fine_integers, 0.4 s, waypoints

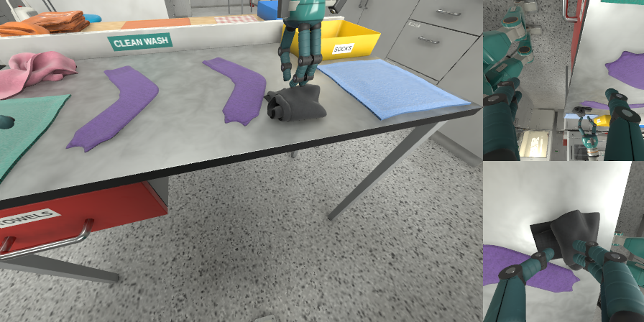R 523 -228 868, -14 -1 -99, -99 -6 14, 28, tips 0 -23 146, 12 22 147, -12 22 146. L 362 240 902, 0 -58 -81, 100 0 0, 126, tips 0 75 145, 12 -74 147, -12 -74 147. Base. Head -15 50. Camera 183 -20 1033, 62 -17 -77, -26 -97 0
52302,-22815,86786,22090,-20725,-1455,2788,0,-2314,14558,1152,2183,14682,-1151,2185,14621,36243,23984,90208,18698,18679,-6012,12610,0,7513,14545,1151,-7407,14654,-1151,-7406,14654,0,0,0,-2604,8726

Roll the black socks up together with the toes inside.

50994,-22833,87003,22056,-21187,-999,4761,0,-3314,14558,1151,3183,14682,-1151,3185,14721,36241,23986,90204,18697,18680,-6013,12610,0,7514,14544,1151,-7407,14654,-1151,-7407,14654,6,-6,1,-2604,8711
